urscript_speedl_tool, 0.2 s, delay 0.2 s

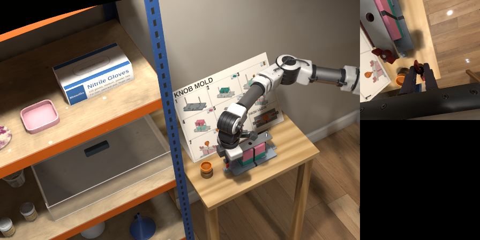R 40 1492 1102, 0 100 0, 39 0 -92, 17. Base. Camera 1611, -7 75 66, 100 9 0

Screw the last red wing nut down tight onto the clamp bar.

speedl(in_tool([0.212, -0.056, -0.096, 0.00, 0.00, -0.42]), a=5)
rq_move(234)
set_base([0.000, 0.000, 0.00])
